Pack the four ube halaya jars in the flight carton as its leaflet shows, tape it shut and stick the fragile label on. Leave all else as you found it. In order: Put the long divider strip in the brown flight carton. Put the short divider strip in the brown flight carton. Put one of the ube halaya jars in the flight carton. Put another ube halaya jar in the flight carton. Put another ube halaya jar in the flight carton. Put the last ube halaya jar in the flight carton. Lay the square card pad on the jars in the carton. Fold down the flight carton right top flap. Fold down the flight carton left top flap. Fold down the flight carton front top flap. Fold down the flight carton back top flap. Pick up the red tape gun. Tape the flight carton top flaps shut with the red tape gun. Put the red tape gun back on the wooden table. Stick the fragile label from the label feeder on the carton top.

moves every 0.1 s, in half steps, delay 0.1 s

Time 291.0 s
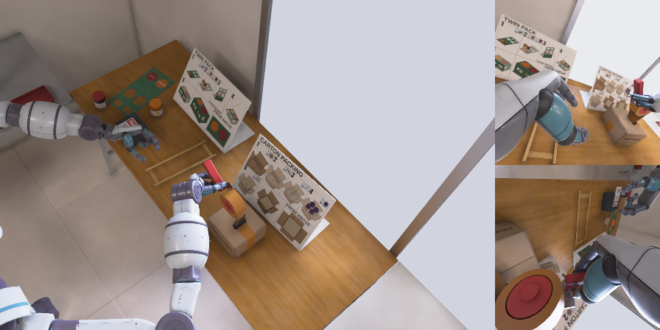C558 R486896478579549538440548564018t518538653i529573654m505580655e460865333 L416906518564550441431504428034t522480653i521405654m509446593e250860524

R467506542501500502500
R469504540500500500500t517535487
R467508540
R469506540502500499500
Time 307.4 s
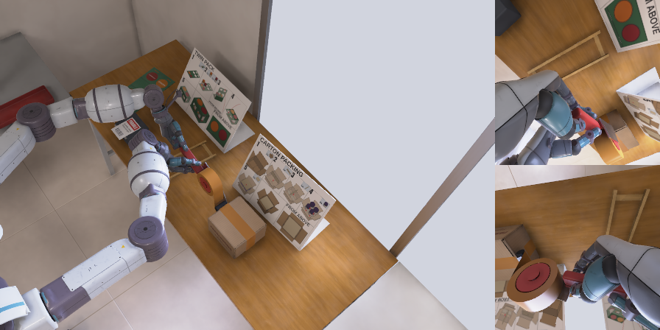C558 R462917509598521502479596516016t521539653i530576654m506575654e434857401 L451908524558533426523406476006t521462653i524426655m509444578e316863519

L501500497
hold
hold
R502504499 L501506497
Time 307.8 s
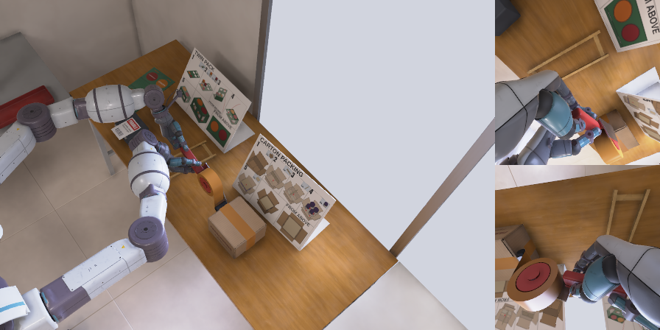C558 R462917509598521502479596516016t521539653i530576654m506575654e434857401 L451908524558533426523406476006t521462653i524426655m509444578e316863519

R501510497 L501512496
R501512497 L501516496t511466487i506530487
R502510499 L501516497
R502510499 L499516498
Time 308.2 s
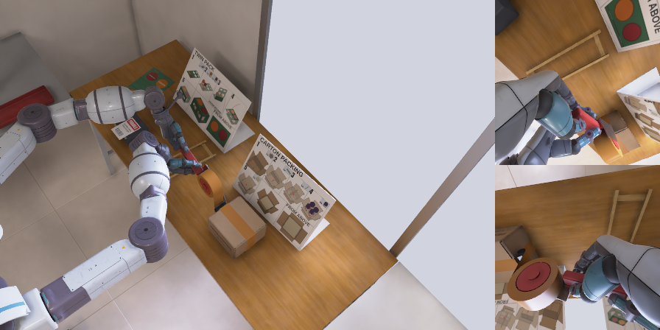C558 R462919509598521502479596516016t521539653i530576654m506575654e434858401 L451910524558533426523406476006t522462653i524426655m509444578e316865519

R501510497 L501516496
R501506497 L501510496
hold
hold
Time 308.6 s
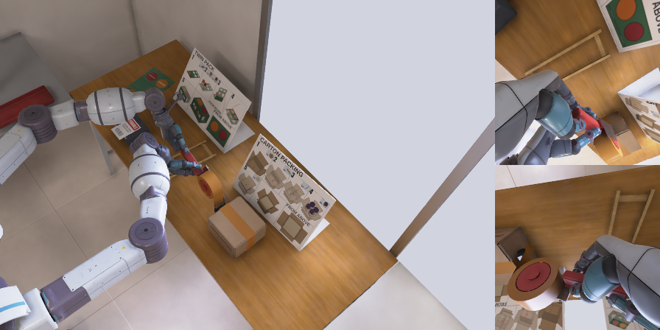C558 R462921509598521502479596516016t521539653i530576654m506575654e434859401 L451912524558533426523406476006t522462653i524426655m509444578e316866518

R502502499 L501508497
R502508499 L501514497e501500497
R504512501 L502518499
R504512501 L502516499
R502512499t500532487i499479491 L501516497
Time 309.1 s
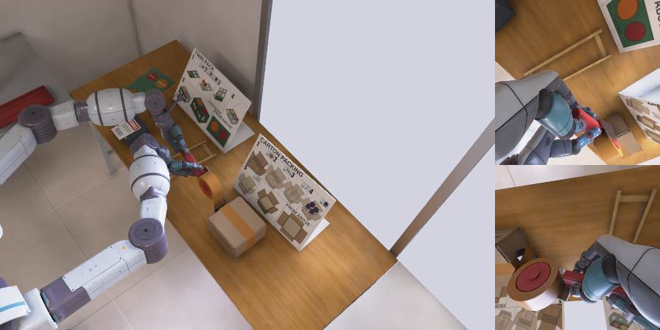C558 R463923509598521502479596517016t521539653i530576654m506575654e433861401 L451914524558533425523406476006t522462653i524426655m509444578e317866518

R502510499 L501514497
R502504499 L501510497
hold
L499502498
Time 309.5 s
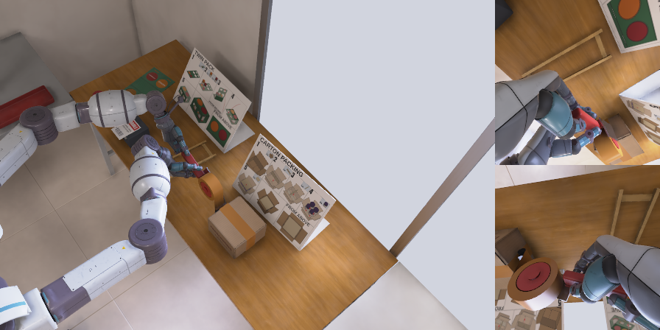C558 R463926509598521502479596516016t521540653i530576654m506575654e433862401 L452917524558533425523406476006t522462653i524426655m509444578e317867518

hold
R501494497501502497500 L499498496501500502500
R503480497508502504500 L502478493506500506500
R504466494514500510500e526480470 L507456489513500513500
R508456491518500515500e533478460 L512440486518500517500
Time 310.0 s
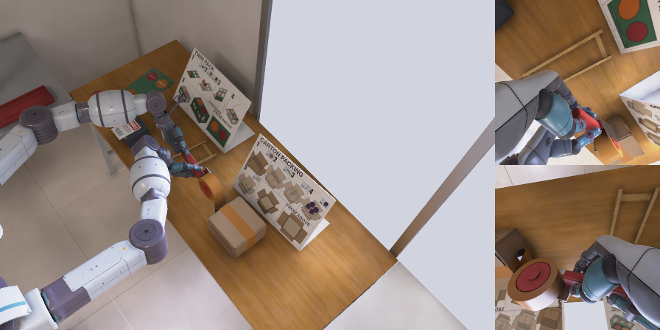C558 R463924509597523502477595520016t521540653i530576654m506575654e436860398 L452914524557536427525407473006t522462653i524426655m509444578e318863518

R507460489518500515500e532484456 L513442481521500518500
R509462489520500515500e533488453 L515444480521500518500
R509464489520500515500e533492451 L515448482519500519500
R509466489518500515500e530496450 L519452481519500519500
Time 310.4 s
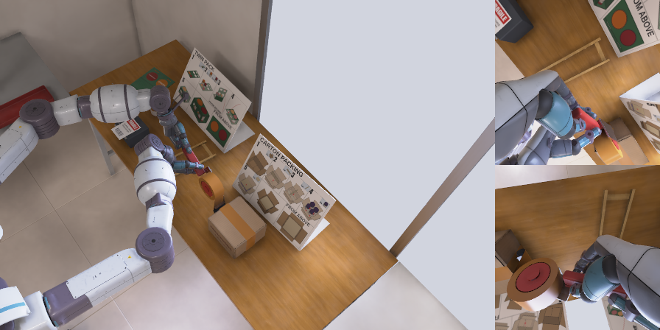C558 R465915506593535508465587535016t521539653i530576654m506575654e443858388 L455902520552555434537417459006t522462653i524426655m509444578e324852516

R511466488518500515500e527496453 L518450479518500517500
R508464491517500513500e524496457 L515450480518500517500
R503462495517502513500e520494464 L510448486518500515500
R499460498517502513500e517494467 L509448489516500516500
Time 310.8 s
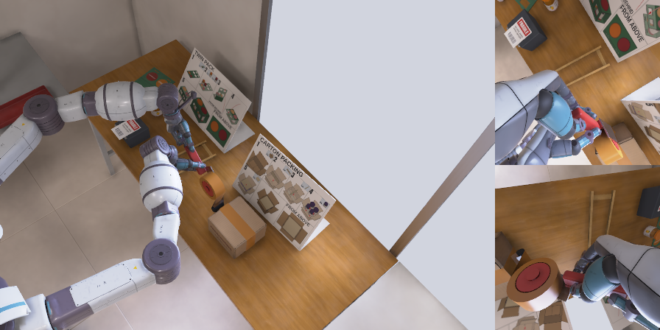C558 R466910505590543512456578544016t521539653i530576654m506575654e448857380 L457894517546567442545426450006t522462653i524426655m509444578e332841512

R500462500517500513500e515496470 L509450489516500516500
R501464497516500511500e515500468 L510450486516502516500
R503464495514500512500e515500468 L510454486516502516500
R503456497514500510500e512494473 L511446488515500514500
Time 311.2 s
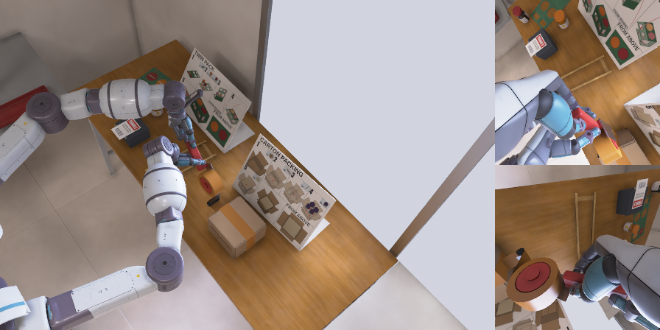C558 R466902505584551518448566555016t521539653i530576654m506575654e451857374 L459883515537579451552439440006t522462653i524426655m509444578e340832506

R501446497511500509500e510486478 L508438491513500513500
R500440500511500507500e507482483 L506432492512500511500
R499444498509500508500e507484483 L504438492509500510500
R500464500t501532487i499479492e503490495 L503458495
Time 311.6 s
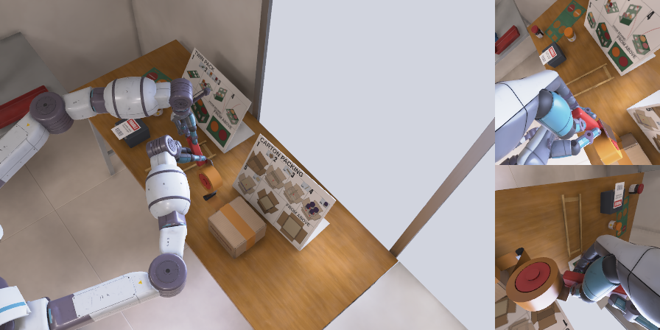C558 R466892505581554523444558559016t520539653i530576653m506575654e453854370 L460872513531585458556448436006t522462653i524426655m509444578e347823499

R500488500e500496500
R501500502499502498500e500498500 L501498502501498502500
Re501498497
hold
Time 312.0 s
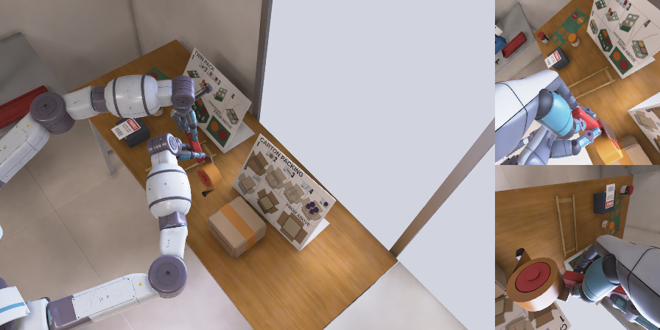C558 R466889505580556524443556560016t520539653i530576653m506575654e453854369 L461869513530587460557450435006t522462653i524426655m509444578e348822498

L497498499500500500500t508474491i504523491
Lt503491498i501508498
Lt500501500i500499500
hold
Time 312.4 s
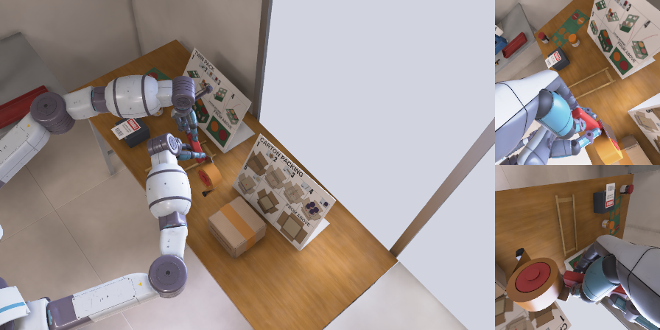C558 R466889505580555523443556561016t520539653i530576654m506575654e453854369 L461869513530587460557450435007t521463653i524426655m509444578e348822498

Lt501500500i500499500
L500498500t501500500
Lt501502500i500498500
Lt500505499i499492499m500502503
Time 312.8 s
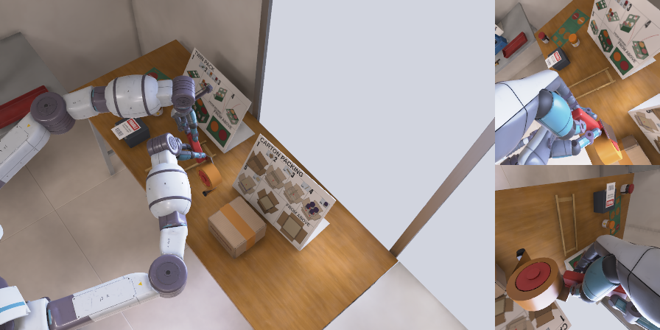C558 R467889505580555523444556561016t521540653i529576654m506575654e453854369 L461869513530587460557450435010t522465653i524424655m509444578e348822498

Lt500509500i498488499m500501505
Lm500503507
Lt500504500i499494500m500500510
hold
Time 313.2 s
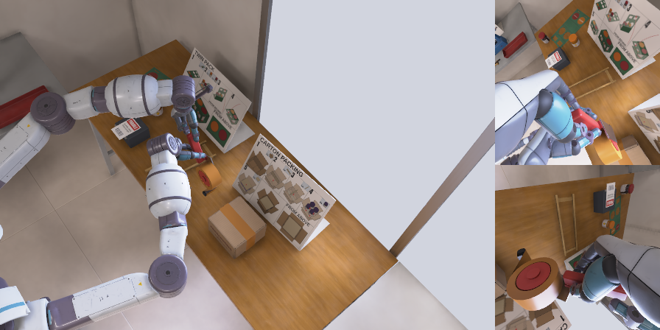C558 R467889505580555523444556561016t521540653i529576654m506575654e453854369 L461869513530587460558450435023t522473653i522412654m509447584e348822498

Lm500498507
Lm500500503
Lm500500502
Lm500500501
